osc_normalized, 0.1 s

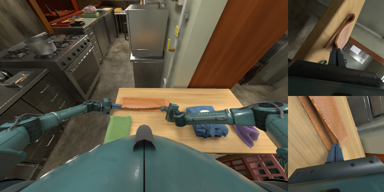R 502 -167 840, 76 9 -65, 65 -23 72, 2. L 527 180 835, 31 -86 -40, 40 -27 88, 3. Base. Head 0 49. Camera 108 0 1429, 66 0 -75, 0 -100 0

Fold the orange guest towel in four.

[-0.005, -0.003, -0.010, -0.005, 0.006, 0.020, 1.00, 0.002, -0.002, -0.005, 0.024, 0.010, -0.018, 0.98, 0.000, 0.000, 0.000, 0.000, 0.000]
